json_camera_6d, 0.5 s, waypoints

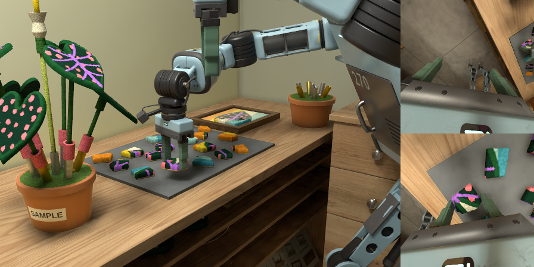R -67 73 1168, 1 96 29, -62 -22 75, 62. L 15 -116 713, 2 95 30, -4 -30 95, 110. Base. Camera 470, -2 -96 -29
{"right": {"position": [-0.067, 0.073, 1.168], "rotation": [-0.784, 0.193, -0.590, -0.621, -0.222, 0.752], "gripper": 0.062}, "left": {"position": [0.015, -0.116, 0.713], "rotation": [-0.999, 0.031, -0.030, -0.038, -0.296, 0.955], "gripper": 0.110}, "base": [0.000, 0.000, 0.000]}

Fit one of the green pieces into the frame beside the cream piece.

{"right": {"position": [-0.040, 0.032, 1.239], "rotation": [-0.994, 0.047, -0.099, -0.108, -0.288, 0.952], "gripper": 0.059}, "left": {"position": [0.015, -0.116, 0.713], "rotation": [-0.999, 0.031, -0.030, -0.038, -0.296, 0.955], "gripper": 0.110}, "base": [0.000, 0.000, 0.000]}
